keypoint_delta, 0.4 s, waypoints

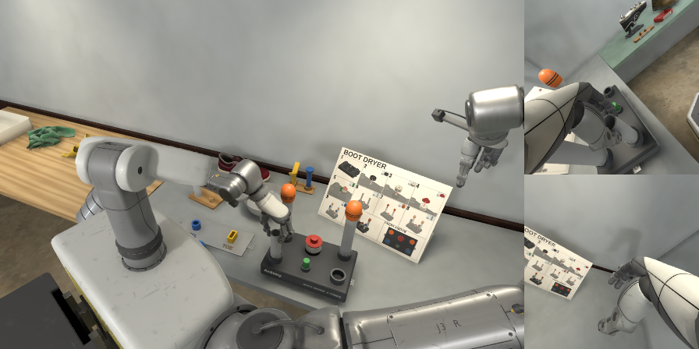R 477 474 629, 0 100 0, 74 0 67, 69, tips 12 8 134, 26 93 135, 7 94 135, -11 43 71. L 33 812 748, 1 100 1, -89 1 45, 28, tips 15 -29 134, 26 -72 135, 7 -74 135, -11 -47 60. Base. Camera 993, -1 60 80, 100 1 0

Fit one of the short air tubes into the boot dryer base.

R500500500496500497503500503t500500500i500500500m500500500r500500500 L500515500514500493488500506t501477493i498511497m500511496r500500500 B500500500
